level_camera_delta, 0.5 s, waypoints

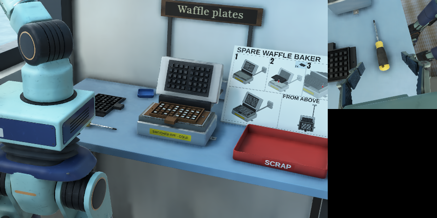R -318 657 1532, 48 87 -13, -26 0 -97, 111. Base. Camera 713, 1 39 92, 100 -4 0

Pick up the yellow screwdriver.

R513526497503500509438
